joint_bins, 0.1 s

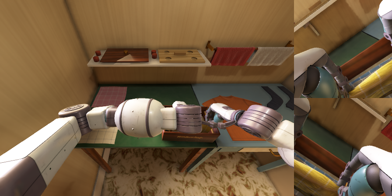R joints 12 70 -6 139 32 -67 54, 521 -342 160, 9 -1 -100, 100 -2 9, 0, tips 22 54 150, 30 70 153, 6 67 152. L joints 79 14 -83 122 18 -107 86, 533 -164 161, 9 0 -100, -99 6 -9, 0, tips 22 -49 153, 33 -63 155, 6 -59 154. Torso joints 495. Base. Head 0 46. Camera 188 0 683, 70 0 -72, 0 -100 0

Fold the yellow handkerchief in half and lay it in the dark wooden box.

131 126 125 125 127 128 126 0 128 128 128 128 128 128 128 128 128 128 128 128 126 127 130 127 0 128 128 128 128 128 128 128 128 128 128 128 128 128 128 128
